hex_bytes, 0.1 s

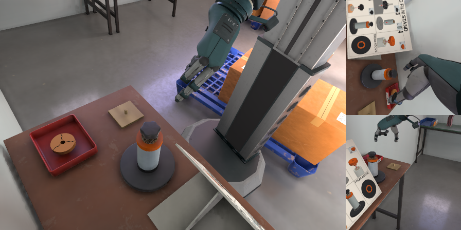R 60 273 326, -42 90 9, -26 -2 -96, 57, tips 15 -3 124, 15 96 125, 6 44 74. Camera 1329, 9 76 65, 99 -12 0

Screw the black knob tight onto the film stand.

8267C27D37CF78C7A3672800800800800800800800800800
